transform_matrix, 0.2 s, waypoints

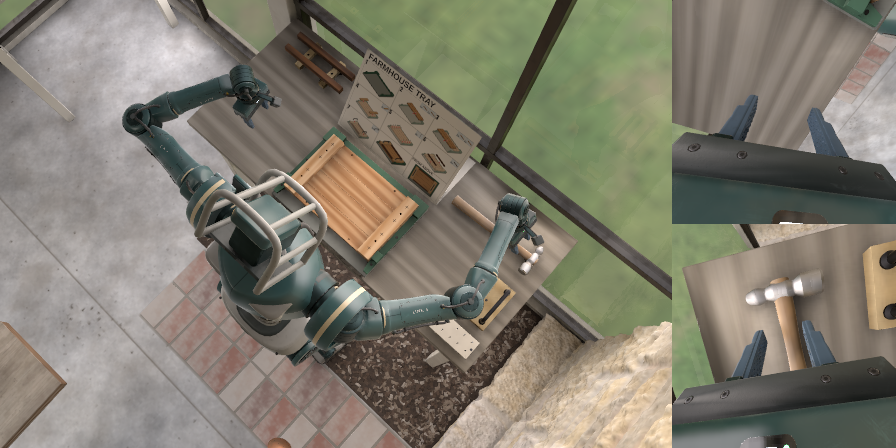R 586 -424 46, 1 -38 -93, -100 -3 0, 46. L 330 400 171, 0 0 -100, -99 -16 0, 64. Base. Camera -23 -390 1744, 16 23 -96, 68 -73 -6
right matrix: 0.025 -1.000 0.008 0.586 -0.926 -0.026 -0.377 -0.424 0.377 0.002 -0.926 0.046; gripper: 0.046
left matrix: 0.164 -0.986 0.003 0.330 -0.986 -0.164 0.001 0.400 0.000 -0.003 -1.000 0.171; gripper: 0.064
base: 0.000 0.000 0.000

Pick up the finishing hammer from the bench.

right matrix: 0.025 -1.000 0.007 0.580 -0.926 -0.026 -0.377 -0.422 0.377 0.003 -0.926 0.046
